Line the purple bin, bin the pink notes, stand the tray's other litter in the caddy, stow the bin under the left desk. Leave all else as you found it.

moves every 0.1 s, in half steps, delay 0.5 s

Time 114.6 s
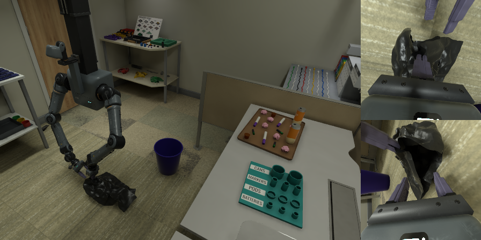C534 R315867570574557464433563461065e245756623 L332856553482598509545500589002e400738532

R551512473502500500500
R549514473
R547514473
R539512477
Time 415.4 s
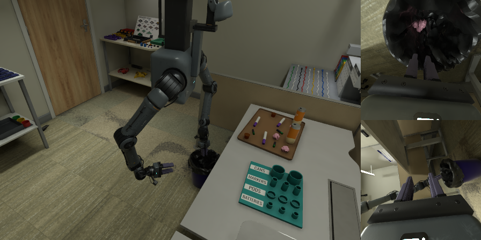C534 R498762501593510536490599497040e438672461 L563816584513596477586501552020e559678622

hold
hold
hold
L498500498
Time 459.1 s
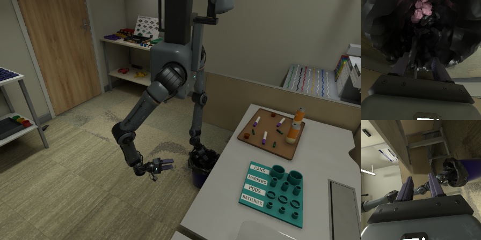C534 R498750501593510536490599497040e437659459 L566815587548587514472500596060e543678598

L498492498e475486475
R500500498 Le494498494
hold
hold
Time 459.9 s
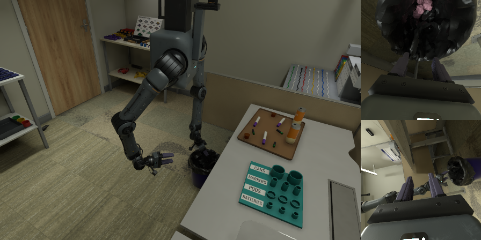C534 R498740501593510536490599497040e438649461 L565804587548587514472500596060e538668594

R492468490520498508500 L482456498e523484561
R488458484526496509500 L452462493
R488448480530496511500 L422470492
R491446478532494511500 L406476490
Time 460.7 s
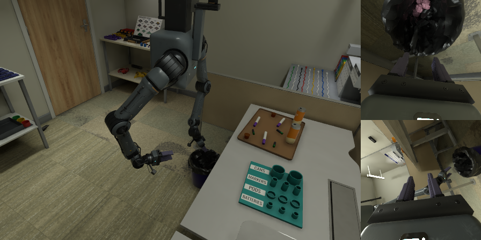C534 R496731498591509540483597515035e433642452 L560794587548587514472500596060e547664611

R520456484530488517500
R526460487528488519500
R528462487527486521500
R528464487527486523500
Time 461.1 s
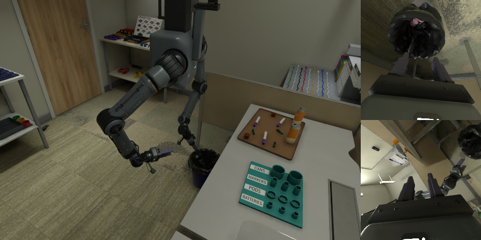C534 R496718494588508548470587540035e430631437 L537788585548587514472500596060e540665612

R528466485525484523500
R532468485521484526500
R536470483519484528500
R536474481515484530500
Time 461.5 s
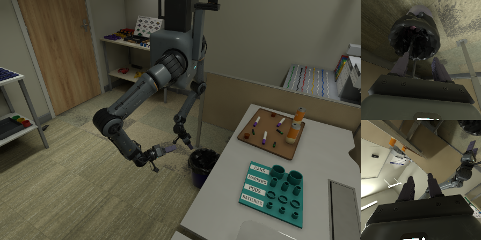C534 R501709490582508557455570555035e434623425 L533787585548587514472500596060e539665611

R536478479511486530500
R535480475509486532500
R537480471505488534500
R541482463499490534500
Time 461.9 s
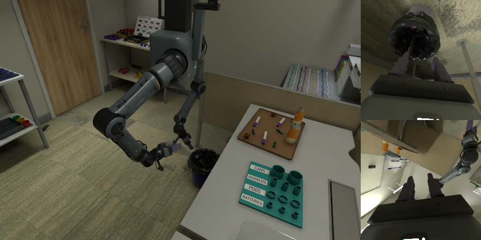C534 R507702487573513568436550559035e440615413 L533787585548587514472500596060e539665611

R541486455495492534500
R543488447491496534500
R543488443487500534500
R544484433483504532500
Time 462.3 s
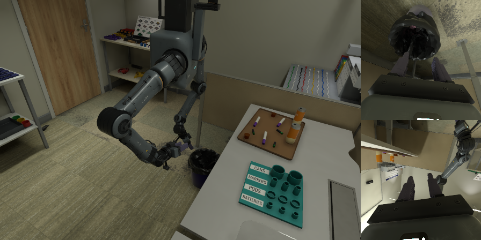C534 R515697482560523576421527555035e450606403 L533788585548587514472500596060e539665611

R546480425481510528500
R548478419479514525500
R546478415477516523500
R544476413474518521500
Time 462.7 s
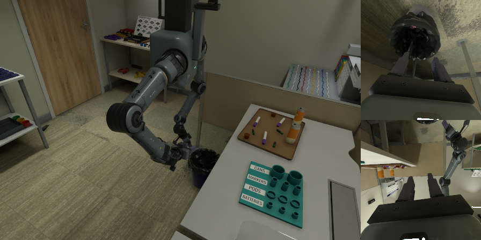C534 R524694471549541577414508550035e465593394 L533788585548587514472500596060e539665611

R544474413474520519500
R544474411472520517500
R538476419476518515500
R523484453486510508500
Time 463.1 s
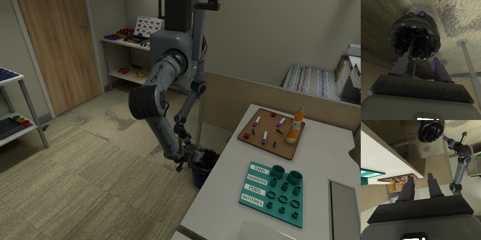C534 R534689454543562565417498556035e484572391 L533788585548587514472500596060e539665611

R508496486
hold
hold
hold
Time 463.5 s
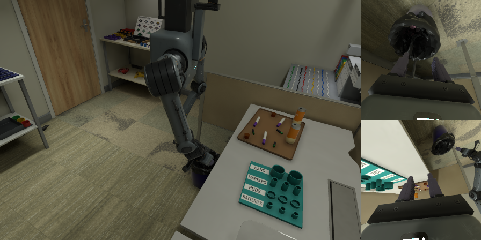C534 R544684435541579545427499568035e492555395 L533788585548587514472500596060e539665611

hold
hold
R500500502
hold
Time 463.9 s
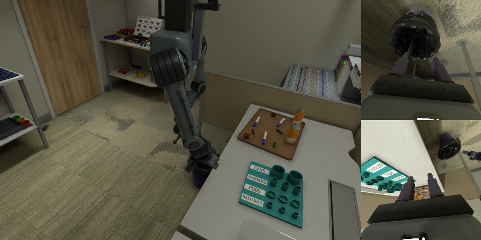C534 R546682431541582541429500570035e493553395 L533787585548587514472500596060e539665611

hold
hold
B501503504
B504510514
B506519527
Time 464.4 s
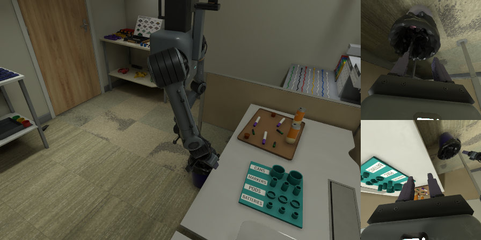C534 R546682431541582541429500570035e493554395 L533787585548587514472500596060e539665611

B508530540
B510539551
R502502506 B512546561
B516550568
B520553572
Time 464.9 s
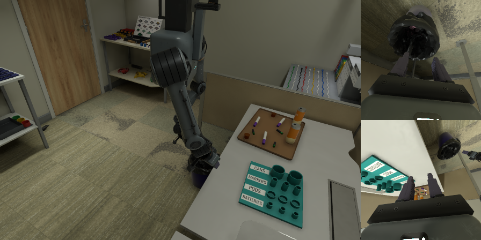C534 R550682434539582542427500568035e501554399 L533788587547587515469500595060e539665616

B524553574
B525552574
B525549570
B523545564
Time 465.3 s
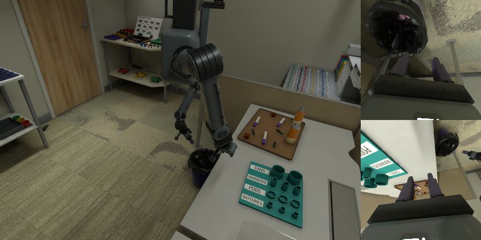C534 R576682461532582548416500555035e536554418 L534788609544587523454500589060e534665639

B520539556
B516531546
B512523534
B507514520
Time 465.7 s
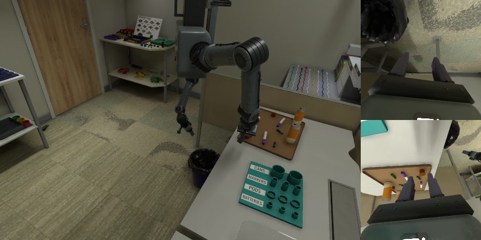C534 R607682501520582554406500535035e578554450 L534787636538587532435500576060e527665665

B503505508
hold
hold
hold
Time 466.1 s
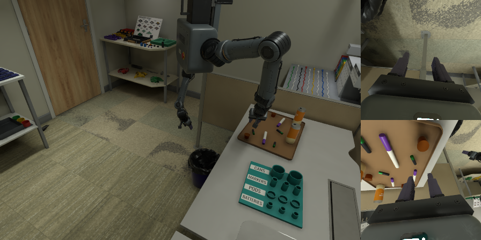C534 R624682533511582557402500519035e601554475 L530787655533587538424500565060e519665680

hold
hold
hold
R496498494500500500519
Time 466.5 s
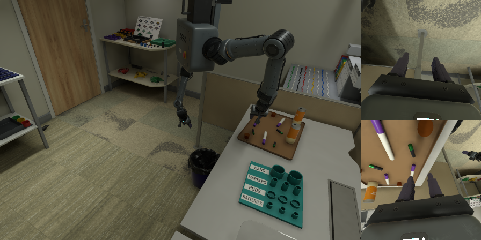C534 R626682537510582557401500517035e603554477 L528788656532587539422500563060e519665681

R477494477496504502500
R459496459490508502500
R459524457488508502500
R469554469490508502500
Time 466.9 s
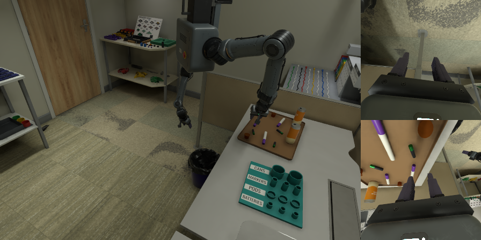C534 R626682537510582557401500517035e603554477 L528787657532587539422500563060e519665681

R484556484e504550480
R494540494498502500500
R500522496498500500500
R500510498
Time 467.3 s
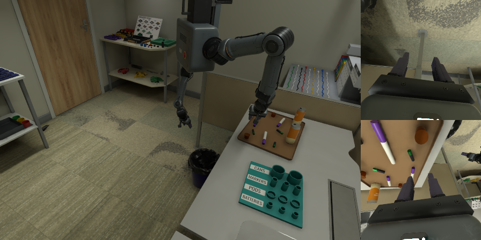C534 R620682531511584552402500521052e601551477 L529787657532587539422500563060e519665682

hold
hold
hold
R500532498
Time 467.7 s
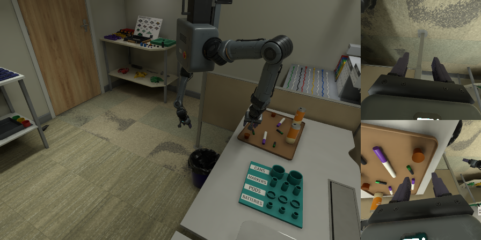C534 R617693528512586549403500524054e601560474 L529787657532587539422500563060e519666682

R500562496
R496562498
R498548500
R502534500
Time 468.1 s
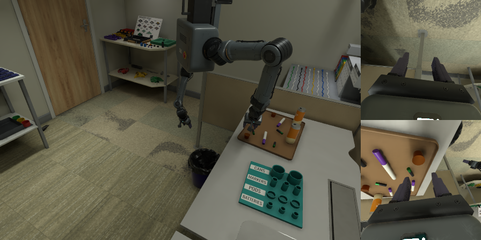C534 R617693528512586549403500524054e601560473 L529787657532587539422500563060e519666682

R502520498
hold
hold
R500500500500502500497
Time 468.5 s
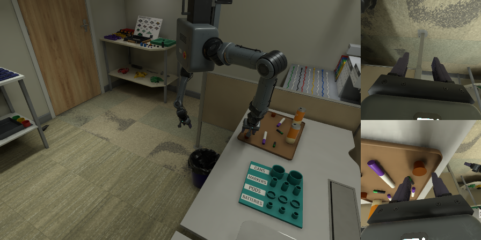C534 R617706527512586549403500523054e596575467 L528787657532587539422500563060e519666682

hold
hold
hold
R500500500500500500497
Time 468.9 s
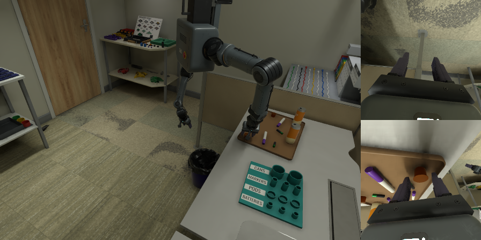C534 R617708527512586549403500524054e594579465 L529787657532587539422500563060e519666682

hold
R500500500500500500497
hold
R500500500500500500497
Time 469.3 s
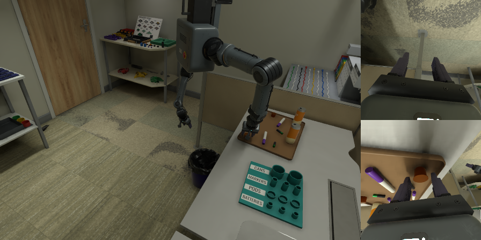C534 R617708527512586549403500524051e594579465 L529787657532587539422500563060e519666682

hold
R500500500500500500497
hold
R500500500500500500497
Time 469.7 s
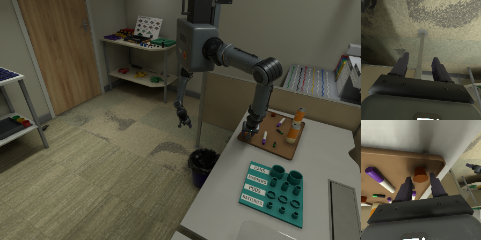C534 R617708527512586549403500524045e594579465 L529787657532587539422500563060e519666682

hold
R500500500500500500497
hold
R500500500500500500497
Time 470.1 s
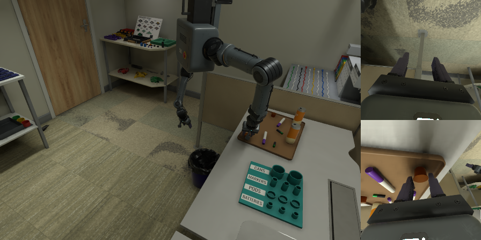C534 R617708527512586549403500524039e594579465 L529787657532587539422500563060e519666682

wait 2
R502460490500504500500
R507422474500512500500
R519416448500520500500
R520434427500528500500e511414534
R520458411500530500500
R522476403500530500500
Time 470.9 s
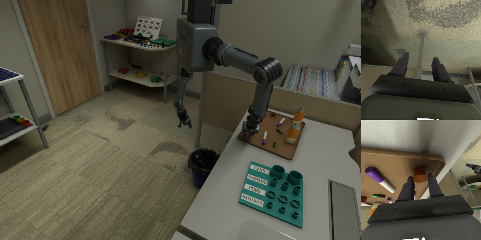C534 R617707527512586549403500525036e597574467 L528788657532587539422500563060e519666682

R526486397500530500500
R527492395500530500500e484494492
R525496395500530500500e486506490
R524498397500530500500e484510486
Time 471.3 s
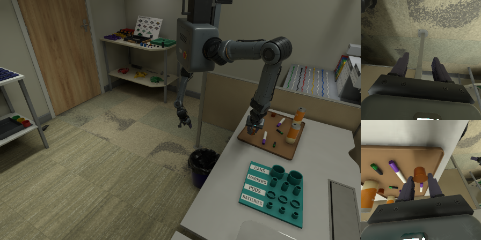C534 R620691514520587545409500541036e600554475 L529787656532587539422500563060e519665681

R526500397500530500500e484514484
R525502395500528500500e484518482
R523500395500528500500e484522482
R523500395500530498500e484524482
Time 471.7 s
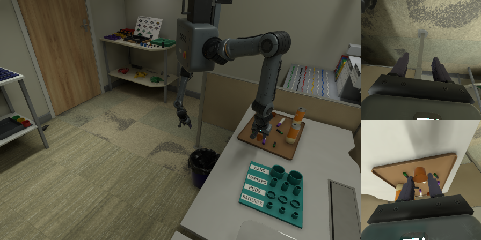C534 R626688492530587540420500560036e596553473 L529788656532587539422500563060e519665682

R523500395498530498500
R524500397498528500500
R523502395500528500500
R523502395500528500500
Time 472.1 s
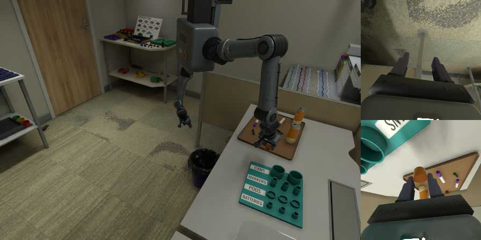C534 R631688469538587533435499576036e593557469 L529787657532587539422500563060e519665681

R523502395498530500500
R523504395498530500500
R521510395500530500500
R522514397500530500500
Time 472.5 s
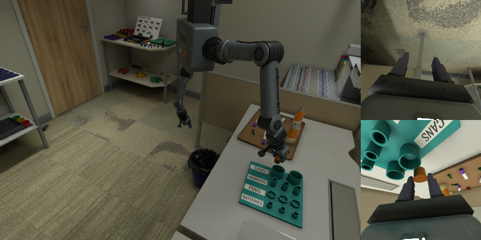C534 R636688446544587523453500588036e588563465 L529787657532587539422500563060e519665681

R522530401498530500500
R520544413498528498500
R511546446498520498500
R503540474498510500500
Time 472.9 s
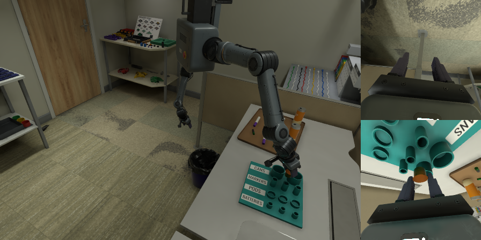C534 R641689423548587513474500597036e585575462 L529787657532587539422500563060e519665681

R504526490
R502514498
hold
hold
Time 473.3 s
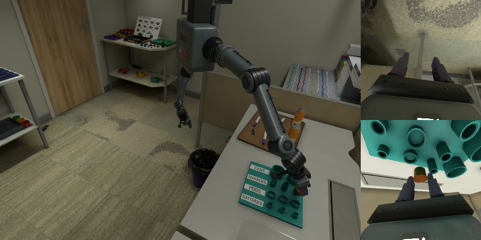C534 R645696403550587503495500600036e581594461 L529788656532587539422500563060e519665681

hold
R492500498500502500500
R486502496
R488506498
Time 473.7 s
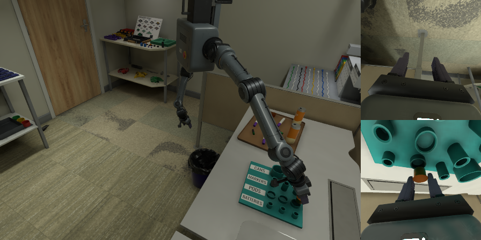C534 R646701401550587501497500600036e581599462 L529787657532587539422500563060e519665681

R496512500
R500514502
R500516502
R500516500
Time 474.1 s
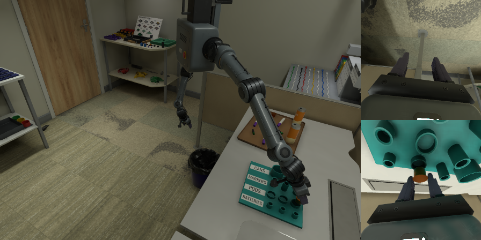C534 R644701400550587501498500600036e581599461 L529787657532587539422500563060e519665681

R500518500
R500512500
R500504500
hold
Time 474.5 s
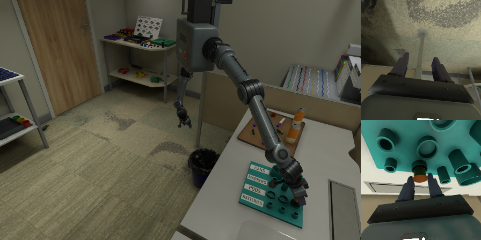C534 R644704401550587501498500600036e580602462 L529787657532587539422500563060e519665681

hold
R500502500500500500508
hold
hold
